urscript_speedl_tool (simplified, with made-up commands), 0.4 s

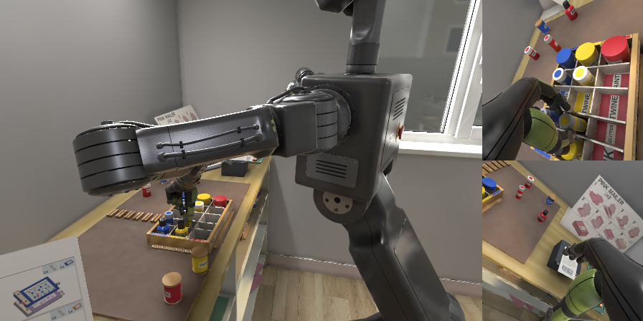R 141 251 1126, 1 100 0, -97 1 23, 96, tips 15 -12 123, 21 106 124, 4 106 125, -13 107 122, -28 104 102. L -157 421 731, -2 100 -4, 46 -2 -89, 28, tips 15 -26 124, 24 -68 126, 6 -69 126, -10 -40 61, -21 -40 55. Base. Camera 1301, 0 33 94, 100 0 0

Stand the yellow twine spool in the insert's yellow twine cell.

right: speedl(in_tool([0.000, 0.000, 0.000, 0.00, 0.00, 0.00]), a=5)
right: rq_move(0)
right: set_thumb([0.000, 0.000, 0.000])
right: set_index([0.000, 0.000, 0.000])
right: set_middle([0.000, 0.000, 0.000])
right: set_ring([0.000, 0.000, 0.000])
right: set_little([0.000, 0.000, 0.000])
left: speedl(in_tool([-0.014, 0.083, -0.075, 0.02, 0.02, 0.36]), a=5)
left: rq_move(130)
left: set_thumb([-0.001, 0.018, 0.000])
left: set_index([0.000, -0.019, 0.000])
left: set_middle([0.000, -0.017, 0.000])
left: set_ring([0.000, -0.002, 0.006])
left: set_little([-0.001, 0.000, 0.004])
set_base([0.000, 0.000, 0.000])
